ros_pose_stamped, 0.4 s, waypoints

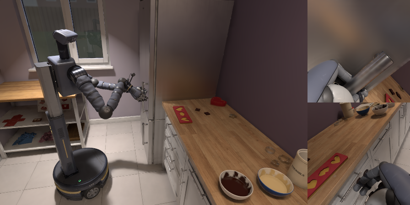R 499 -448 145, 76 -11 -64, -21 -97 -9, 64, tips 16 -12 123, 21 68 125, 4 68 125, -12 50 119, -25 51 105. L 657 -247 82, 23 -96 -14, -97 -23 0, 0, tips 15 -48 121, 22 -50 126, 5 -44 122, -11 -41 119, -27 -52 109. Base. Camera -293 -1495 764, 58 68 -45, 77 -64 2
right_pose: {position: {x: 0.4985, y: -0.4484, z: 0.1447}, orientation: {x: 0.899, y: -0.114, z: 0.423, w: 0.005}}
right_gripper: {position: 0.0644}
right_thumb: {thumb_x: 0.0155, thumb_y: -0.0117, thumb_z: 0.1231}
right_index: {index_x: 0.0207, index_y: 0.0677, index_z: 0.1255}
right_middle: {middle_x: 0.0037, middle_y: 0.0678, middle_z: 0.1255}
right_ring: {ring_x: -0.0117, ring_y: 0.0500, ring_z: 0.1185}
right_little: {little_x: -0.0248, little_y: 0.0505, little_z: 0.1054}
left_pose: {position: {x: 0.6568, y: -0.2471, z: 0.0816}, orientation: {x: 0.592, y: -0.467, z: 0.516, w: 0.406}}
left_gripper: {position: 0.0000}
left_thumb: {thumb_x: 0.0149, thumb_y: -0.0484, thumb_z: 0.1207}
left_index: {index_x: 0.0222, index_y: -0.0498, index_z: 0.1255}
left_middle: {middle_x: 0.0049, middle_y: -0.0444, middle_z: 0.1222}
left_ring: {ring_x: -0.0109, ring_y: -0.0410, ring_z: 0.1185}
left_little: {little_x: -0.0272, little_y: -0.0522, little_z: 0.1088}
base: {forward: 0.0000, left: 0.0000, turn_left: 0.000}

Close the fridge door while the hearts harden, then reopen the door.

right_pose: {position: {x: 0.4971, y: -0.4472, z: 0.1460}, orientation: {x: 0.899, y: -0.114, z: 0.424, w: 0.006}}
right_thumb: {thumb_x: 0.0156, thumb_y: -0.0113, thumb_z: 0.1235}
right_index: {index_x: 0.0207, index_y: 0.0675, index_z: 0.1254}
right_middle: {middle_x: 0.0039, middle_y: 0.0674, middle_z: 0.1250}
right_ring: {ring_x: -0.0117, ring_y: 0.0505, ring_z: 0.1186}
right_little: {little_x: -0.0240, little_y: 0.0503, little_z: 0.1059}
left_pose: {position: {x: 0.6544, y: -0.2434, z: 0.0822}, orientation: {x: 0.594, y: -0.464, z: 0.517, w: 0.405}}
left_thumb: {thumb_x: 0.0239, thumb_y: -0.0883, thumb_z: 0.0898}
left_index: {index_x: 0.0172, index_y: -0.0195, index_z: 0.1079}
left_middle: {middle_x: 0.0050, middle_y: -0.0350, middle_z: 0.1169}
left_little: {little_x: -0.0257, little_y: -0.0494, little_z: 0.1079}
base: {forward: -0.0001, left: 0.0000, turn_left: -0.001}
